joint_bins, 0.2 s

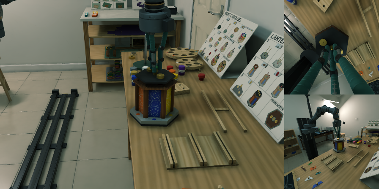R joints -19 9 57 53 -18 79 69, 706 164 1017, 5 9 -99, 99 12 6, 15. Torso joints 849. Base. Camera 569 -766 1360, 9 90 -43, 100 -10 0

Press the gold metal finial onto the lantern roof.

128 128 129 128 128 127 128 0 128 128 128 128
